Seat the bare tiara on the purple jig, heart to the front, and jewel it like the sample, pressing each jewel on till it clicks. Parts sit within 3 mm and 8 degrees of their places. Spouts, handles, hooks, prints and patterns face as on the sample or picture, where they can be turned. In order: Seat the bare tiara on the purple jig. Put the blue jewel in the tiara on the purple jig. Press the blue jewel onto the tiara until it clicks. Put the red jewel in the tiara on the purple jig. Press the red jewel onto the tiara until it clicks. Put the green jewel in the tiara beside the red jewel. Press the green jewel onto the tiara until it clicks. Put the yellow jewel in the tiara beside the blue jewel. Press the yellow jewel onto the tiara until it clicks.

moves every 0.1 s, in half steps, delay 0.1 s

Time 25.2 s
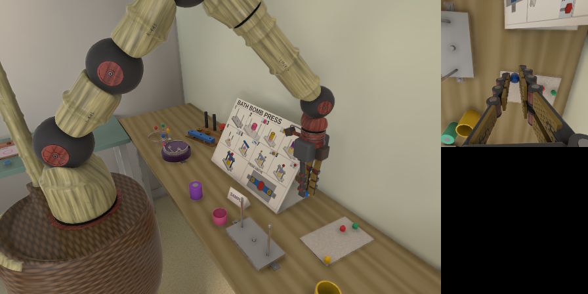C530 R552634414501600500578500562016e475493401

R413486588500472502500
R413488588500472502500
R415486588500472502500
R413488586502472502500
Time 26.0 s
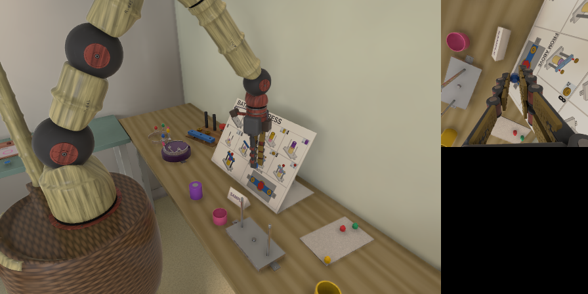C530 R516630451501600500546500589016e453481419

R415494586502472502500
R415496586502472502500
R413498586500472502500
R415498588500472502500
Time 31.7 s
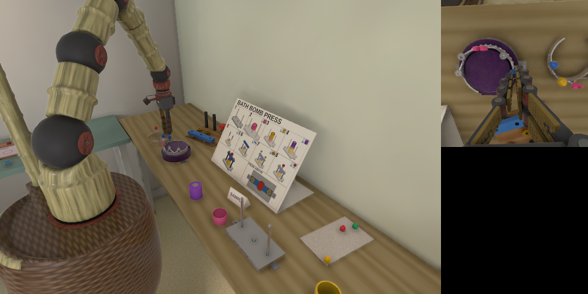C530 R428646543499600501449499586000e415500470

R500502498
R500502496
R499506494
R500510496
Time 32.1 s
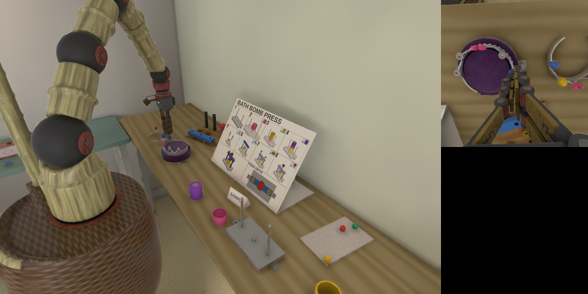C530 R428647543500600500449500586000e415501471

R500516496
R500516498
R500514496
hold
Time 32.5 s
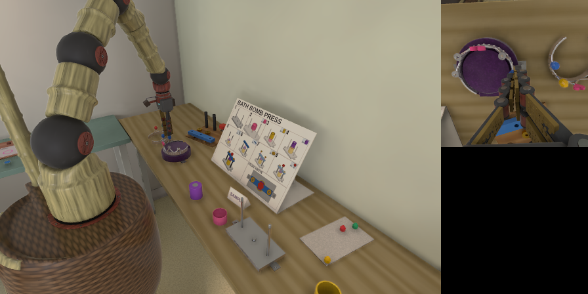C530 R428649543500600501449499586000e415502472

hold
R499520494
R499524494
R499526494
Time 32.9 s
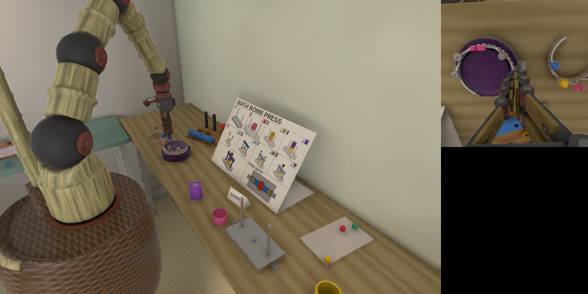C530 R428649543500600501449499586000e415502472

hold
hold
R499532494
R499536492
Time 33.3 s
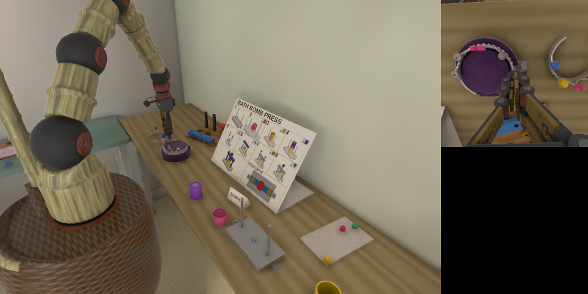C530 R428649544500600501449500586000e415503473

R499536492
hold
hold
R500504496
R502474496498500500531
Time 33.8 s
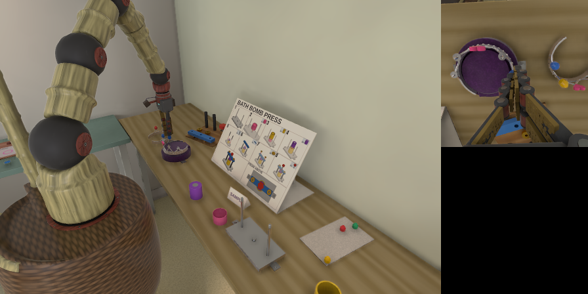C530 R428649543500600501449500586000e415503473

R514440481
R530418457
R552434425
R568468410
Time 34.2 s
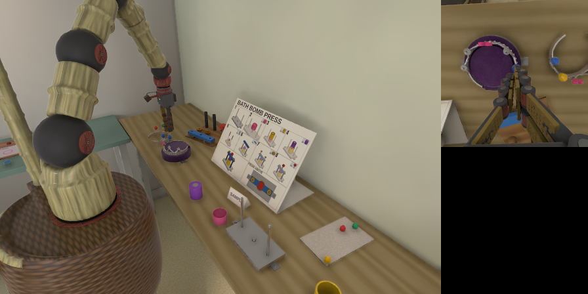C530 R430641541500600500449501586004e415496466

R576492407
R577496411
R576496409
R576494405
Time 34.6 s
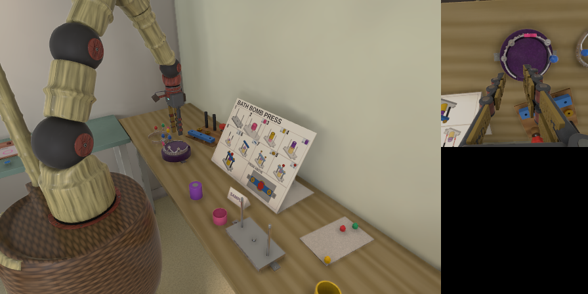C530 R445637523500600500449500586031e422489456

R576492405
R576494405
R576496405
R578494407
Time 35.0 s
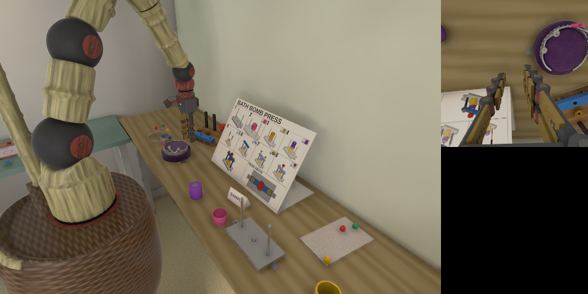C530 R460636505500600501449499586031e430484445

R578494407500498498500
R578494407
R576496405
R576494407
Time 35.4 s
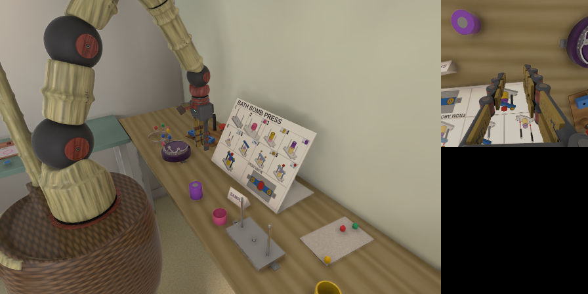C530 R475635486500600501448499585031e437481435

R578494407
R580494407
R580496407
R580496409
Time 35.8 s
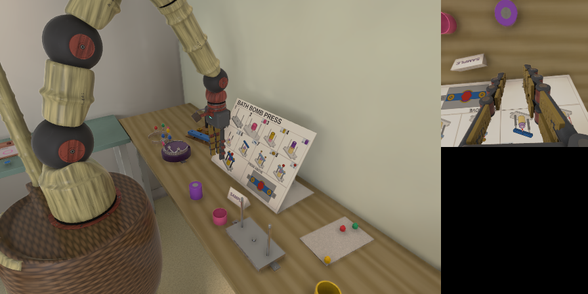C530 R491635468499600501448499585031e444480426

R581496411
R583498411
R585498412
R587498416
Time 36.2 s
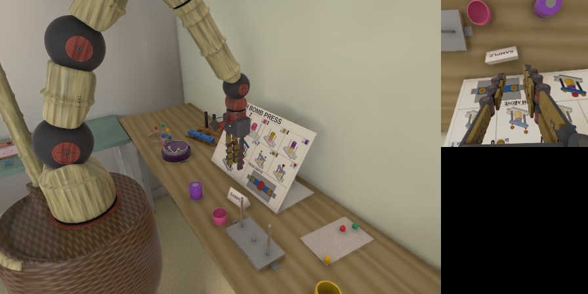C530 R506635450499600502448498585031e451481417

R589500420496500498500
R592502422
R594504424
R596504427
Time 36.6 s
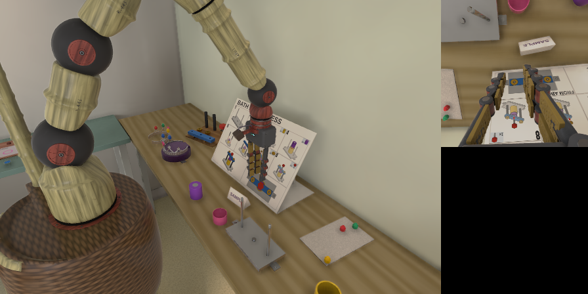C530 R524635434499600501448499585031e461485410

R599508433
R601508439
R604512445
R608514452500498498500
